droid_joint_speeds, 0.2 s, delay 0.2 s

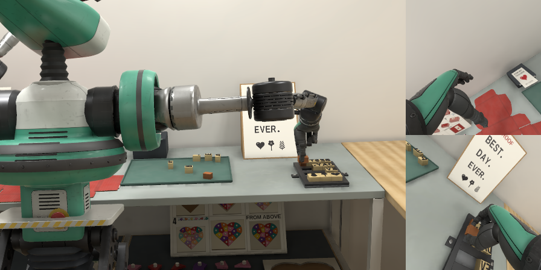R joints 78 100 -79 78 115 -45 -31, 441 -648 56, 0 0 -100, 100 0 0, 10, tips 15 29 124, 15 65 125, 7 43 69, -10 40 61, -21 40 55. L joints 115 15 -55 73 58 -108 46, 587 50 401, 0 0 -100, -100 0 0, 96, tips 15 12 123, 21 -106 124, 4 -106 125, -13 -107 122, -28 -104 102. Torso joints 185. Base. Camera -1196 -367 551, 97 2 -25, 1 -100 -4

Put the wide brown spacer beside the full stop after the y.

[0.16, 0.26, -0.47, 0.24, 0.64, 0.69, -0.60, 1.00, 0.000, 0.000, 0.000, 0.000, 0.000, 0.000, 0.000, 0.000, -0.010, 0.000, 0.004, -0.009, -0.001, 0.004, -0.006, 0.00, 0.00, 0.00, -0.01, 0.00, 0.00, 0.00, 0.00, 0.000, 0.000, 0.000, 0.000, 0.000, 0.000, 0.000, 0.000, 0.000, 0.000, 0.000, 0.000, 0.000, 0.000, 0.000, 0.000, 0.000, 0.000, 0.00]
